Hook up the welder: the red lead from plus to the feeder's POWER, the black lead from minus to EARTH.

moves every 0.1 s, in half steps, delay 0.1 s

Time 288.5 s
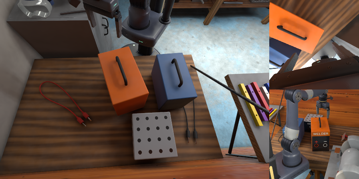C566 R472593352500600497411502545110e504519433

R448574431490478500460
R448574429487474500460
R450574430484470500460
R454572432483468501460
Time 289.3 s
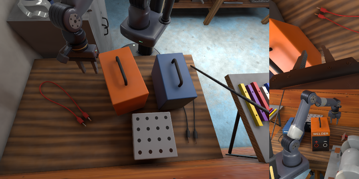C566 R451625323505598479400506502043e487532405

R462564436480462501500
R463564437480462501500
R462566436480462501500
R462566436481462502500
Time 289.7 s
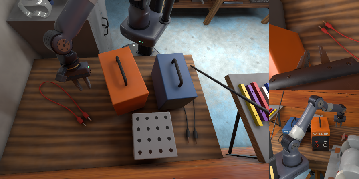C566 R442639309513594468404504473031e477544394

R463568437481462502500
R464572442481462502500
R465574446481464502500
R474568457483470501500
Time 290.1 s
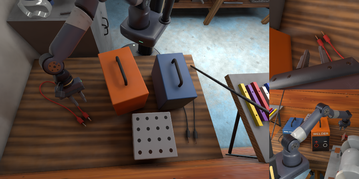C566 R434655296521590461415497447031e466563383

R482558471486476501500
R490542485490484500500
R497526492496492501500
R499510498498496501500
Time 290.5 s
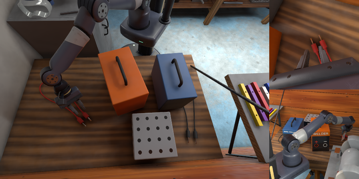C566 R431667290527586458424492435031e460580378

R501502502
hold
hold
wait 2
R501496502
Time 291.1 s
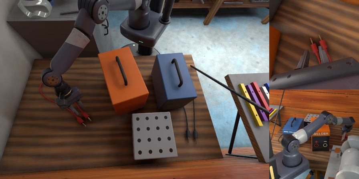C566 R431668290527586458425492434031e460582378

hold
hold
hold
R503512500
R505526496
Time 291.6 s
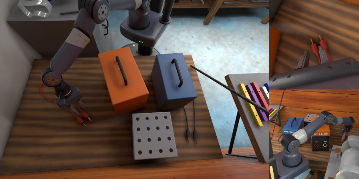C566 R431668290527586458425492434031e460582378

R508542494
R507548492
R503548495
R499538498
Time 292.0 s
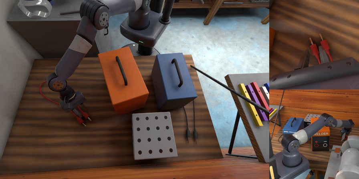C566 R432677288527587458425492434031e460588376

R498526501
R498514501
hold
hold
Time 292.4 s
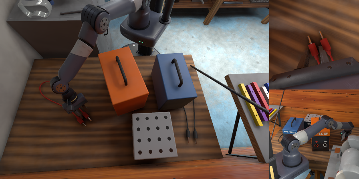C566 R432683288527587458425492434031e459593375

R501498502500500500469
hold
hold
hold
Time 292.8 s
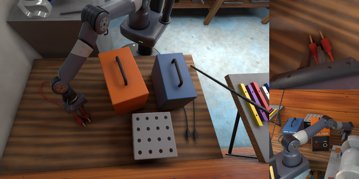C566 R432683288527587458425492434021e459593375

hold
hold
R501486504497504500500
R500470510497506500500
R499448524497512500500
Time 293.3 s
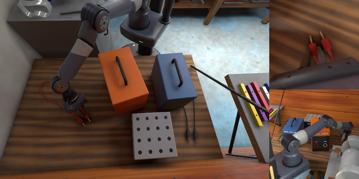C566 R432681288527586457424491436020e459592375

R498436542498518497500
R497430564498522497500
R497434579499524498500
R497442592499528498500
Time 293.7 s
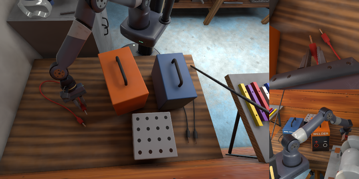C566 R431668299521585451416491447020e461572382

R499450598500528497500
R500460602500528497500
R501470607502528499500
R504482614503530500500
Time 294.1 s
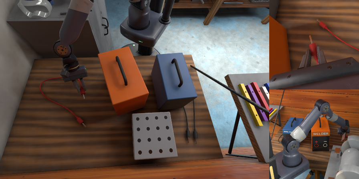C566 R431658320511584447406492467020e464551395

R507492615504528502500
R511500617506528501500
R513506615506528501500
R520512615507526502500
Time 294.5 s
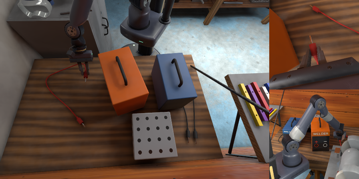C566 R432656345499586448401491488020e469538408

R525514615510522503500
R535506608508516504500
R547496601508512507500
R566486583503500508500
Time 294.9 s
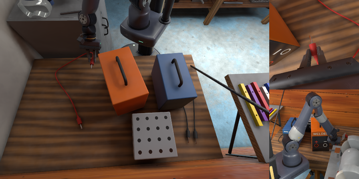C566 R439658369489588454401489502020e473531418

R580482562499488506500
R591494550500480500500
R596512544499478493500
R600532538502476486500
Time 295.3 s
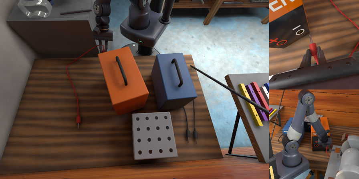C566 R457656382491588454401487493020e483524427

R597544535503476482500
R583544518501476482500
R567534500497476487500
R544520488497480492500
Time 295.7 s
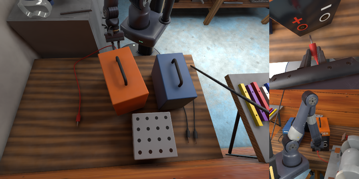C566 R476664388510589455403499475020e479527422

R522506485496488498500
R508502491
hold
R498498501499500498500
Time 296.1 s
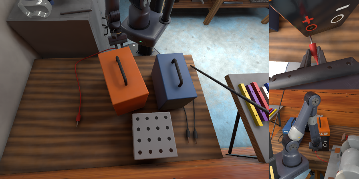C566 R481666385515588454405500468020e476530416

R498498501
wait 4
R500500500
hold
hold
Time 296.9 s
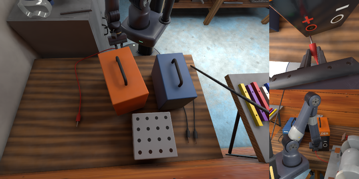C566 R481666385516587454405500468020e476530417

hold
R494500492
R490500485
R494500479
R501498479
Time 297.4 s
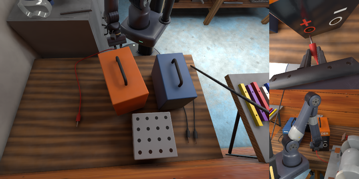C566 R479666383516587454405500468020e476531416

R505498478
R507498479
R505500483
R504500489
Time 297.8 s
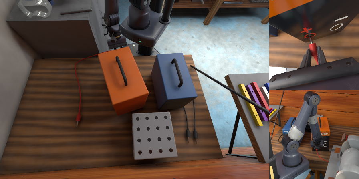C566 R480666378516587454405500468020e478531413

R502500493
hold
hold
hold
R502498493
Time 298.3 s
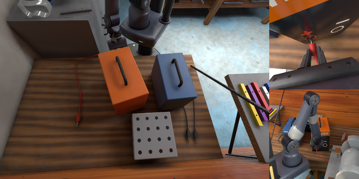C566 R481666377516587454405500468020e479531412

R508498484
R510498477
R510500471
R512500470
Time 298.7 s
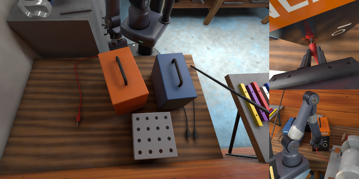C566 R482666374515588454405500468020e480531411

R512500470
R508500481499498498500
R508500481
hold
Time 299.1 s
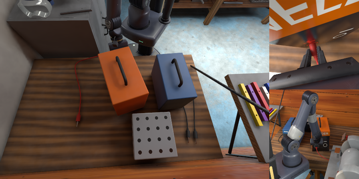C566 R483666372515588455405500468020e483531410

hold
R504500492
R500500500
R501500502
hold
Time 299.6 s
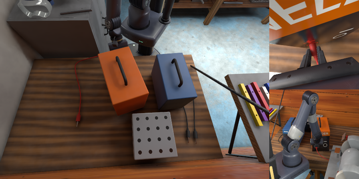C566 R483666372516588455405500468020e482531410

hold
R503498500497500500513
hold
hold
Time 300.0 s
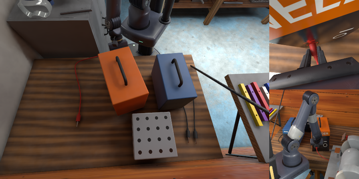C566 R483666372515587454405500468025e482531410

R498500501
hold
hold
hold
